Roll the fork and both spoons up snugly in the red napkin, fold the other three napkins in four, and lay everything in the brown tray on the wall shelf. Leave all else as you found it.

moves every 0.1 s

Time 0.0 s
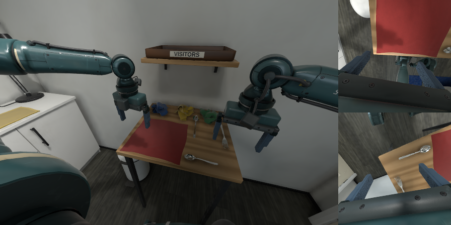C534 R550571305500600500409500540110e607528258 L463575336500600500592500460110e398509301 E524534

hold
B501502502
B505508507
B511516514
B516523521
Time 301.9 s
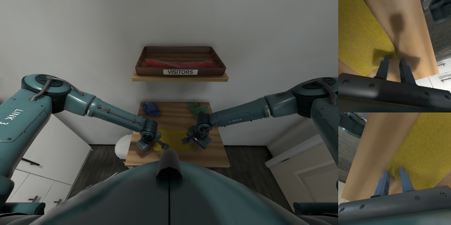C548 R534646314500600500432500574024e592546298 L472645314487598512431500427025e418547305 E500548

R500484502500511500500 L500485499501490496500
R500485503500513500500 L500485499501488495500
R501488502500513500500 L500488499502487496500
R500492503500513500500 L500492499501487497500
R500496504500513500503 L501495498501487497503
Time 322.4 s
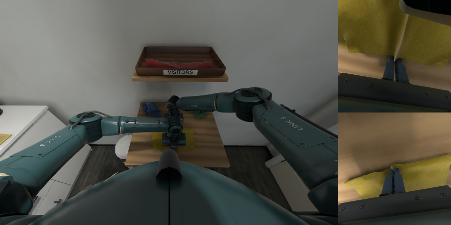C548 R504647341500600496600500499002e559559306 L504649310500600495600500499006e432577299 E500548

hold
hold
hold
L499502500500499500497
L499502500500499500504
hold
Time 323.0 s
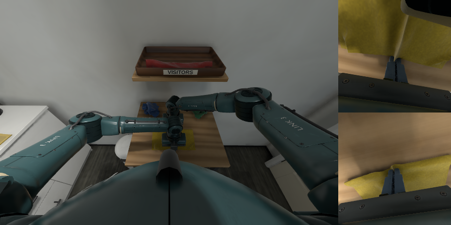C548 R504647341500600496600500499002e559559306 L504649310500600495600500499002e432577299 E500548

hold
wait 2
R500497500501500500500 L499498500502500501500
R500494499502500500500 L499494499504500501500
R501492499502500500500 L500490499506500500500
R501491498502500500500 L500487498506500499500
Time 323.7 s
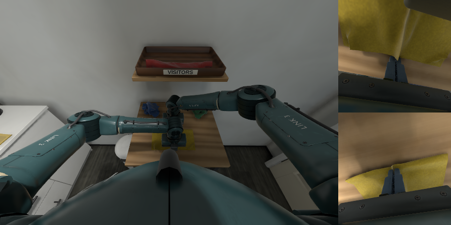C548 R504644341500600498600500499002e561557306 L504646310500600501600500499002e431576299 E500548

R500490497502500500500 L500486498506500500500
R500489497503500500500 L499485498507500501500
R500486496503500500500 L500483496507500500500e497491504
R500483494504500500500 L500481494506500500500e497489505
R500479493504500500500 L500479492506500500500
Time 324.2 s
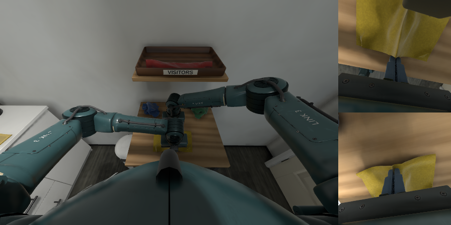C548 R504637338500600505600500499002e565551307 L504637308500599513600500499002e429572301 E500548

R500477492504500500500 L500478491506500500500
R500474491505500500500 L500476491506500500500
R500474491505501500500 L500475491506501501500
R501474492504503500500 L500474492505503501500
R502473494502505501500 L499473492503505501500
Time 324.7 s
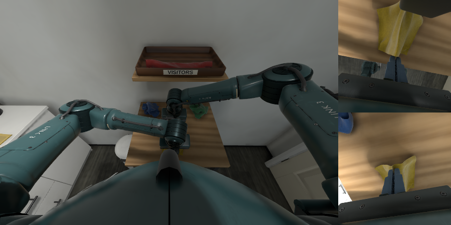C548 R505624334500599513600501496002e570542307 L504624303500597524600501496002e429568303 E500548

R504472495501506502500 L497472493503507501500
R506472495501508501500e511480497 L496472494503508502500
R506475495501509501500 L496475496503508502500e499482506
R507478495502509502500 L496478497503509502500
R508482494501511503500 L496482498502512502500
